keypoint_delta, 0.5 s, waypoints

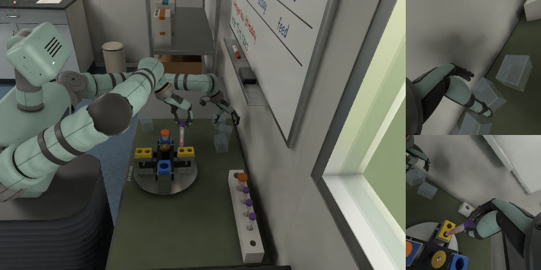R -49 549 781, -1 100 0, 98 1 -19, 12, tips 12 27 104, 19 52 105, 3 50 105. L 131 713 1019, 0 100 0, -97 0 24, 80, tips 12 7 104, 18 -86 105, 3 -85 105. Base. Camera 801, 2 61 79, 100 -4 0

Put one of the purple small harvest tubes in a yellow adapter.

R496502503518500494494499499t502519493i498488496m501494497 L500500500504500498495500500t500500500i500500500m500500500 B500500500
